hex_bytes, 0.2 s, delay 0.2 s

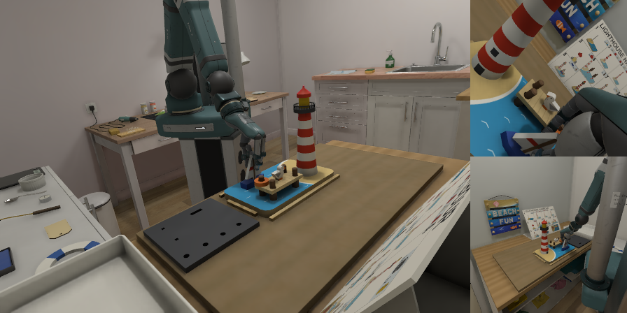R 12 284 713, -10 99 -12, 64 -3 -76, 9, tips 15 30 124, 15 64 125, 6 43 73. Base. Camera 1239, -4 34 94, 99 12 0

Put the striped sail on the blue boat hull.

7EC8037AC800800800E8D800800800800800800800800800800800800
